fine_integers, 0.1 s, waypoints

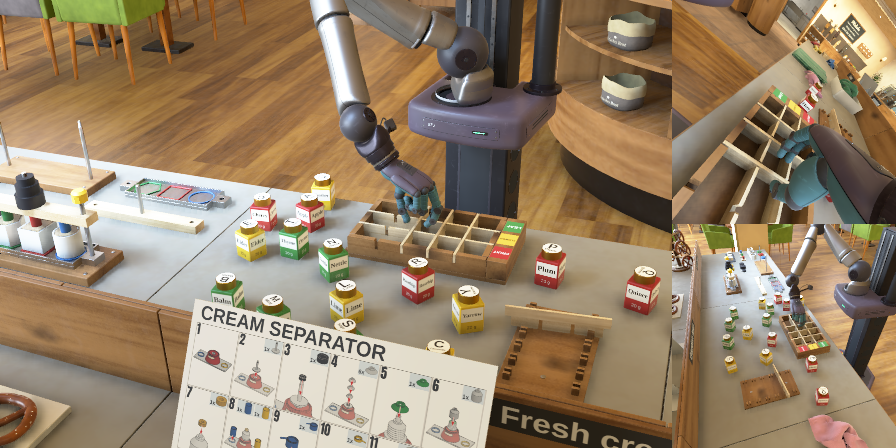R 383 45 68, 2 6 -100, -11 99 5, 33, tips 15 23 124, 23 70 125, 6 71 125, -10 40 65, -21 39 58. Base. Camera 1737 701 881, -74 -47 -48, -51 86 -5
38297,4491,6791,-1751,31107,856,3252,1467,2286,12417,2338,6999,12488,587,7077,12496,-1011,4006,6528,-2139,3935,5848,0,0,0

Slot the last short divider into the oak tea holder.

41536,11168,10209,2513,31124,629,3160,1478,2364,12450,2336,7007,12486,573,7097,12446,-1020,4001,6605,-2147,3958,5914,-75,-21,0
